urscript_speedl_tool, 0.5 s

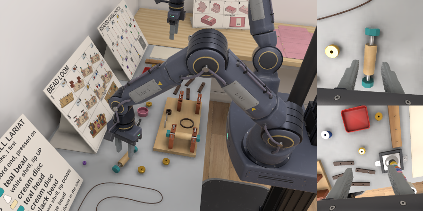R 96 581 1295, -1 100 0, 29 0 96, 60. L -86 760 705, 0 100 0, -87 0 50, 39. Base. Camera 813, 3 62 79, 100 -4 0

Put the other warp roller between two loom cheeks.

speedl(in_tool([0.000, 0.000, 0.000, 0.00, 0.00, 0.00]), a=5) # right
rq_move(115) # right
speedl(in_tool([0.000, 0.000, 0.059, 0.00, 0.00, 0.00]), a=5) # left
rq_move(165) # left
set_base([0.000, 0.000, 0.000])
